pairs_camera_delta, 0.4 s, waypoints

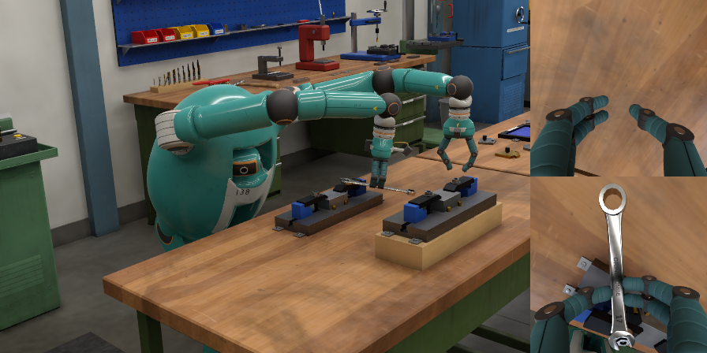R 314 29 1956, -10 95 30, -12 29 -95, 12, tips 0 -16 130, 12 13 131, -12 13 131. L 577 -33 2062, 5 96 28, -93 -6 37, 28, tips 0 23 145, 12 -22 146, -12 -22 147. Base. Camera 665, -5 -96 -28

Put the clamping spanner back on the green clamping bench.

R: position x=+1 y=-18 z=-6 rotation rx=-1.1 ry=+2.1 rz=-7.0 grip=-12 thumb thumb_x=+0 thumb_y=+9 thumb_z=-5 index index_x=+0 index_y=-7 index_z=-3 middle middle_x=+0 middle_y=-8 middle_z=-4 | L: position x=+0 y=+0 z=+0 grip=+1 thumb thumb_x=+0 thumb_y=+0 thumb_z=+0 index index_x=+0 index_y=+1 index_z=+0 middle middle_x=+0 middle_y=+0 middle_z=+0
